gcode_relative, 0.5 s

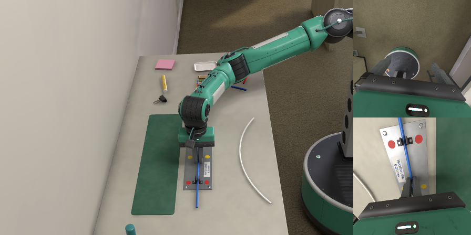R 524 -749 818, 0 0 -100, 1 -100 0, 5. L 494 -83 933, 0 0 -100, 0 -100 0, 110. Camera 1659 -660 1840, -80 -10 -60, -7 99 -8

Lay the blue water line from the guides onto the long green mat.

T1 G91 G1 X-0.1 Y-0.1 Z40.2 A0.0 B0.0 C0.0 S0.1
